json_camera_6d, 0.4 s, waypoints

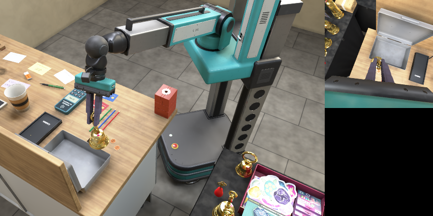R -246 46 1021, -15 89 43, -95 -25 20, 15. Camera 1144, 3 -69 -73
{"arm": {"position": [-0.246, 0.046, 1.021], "rotation": [-0.290, 0.376, -0.880, -0.946, -0.254, 0.203], "gripper": 0.015}}

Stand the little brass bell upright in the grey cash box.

{"arm": {"position": [-0.402, 0.056, 1.009], "rotation": [-0.442, 0.321, -0.838, -0.871, -0.376, 0.316], "gripper": 0.000}}
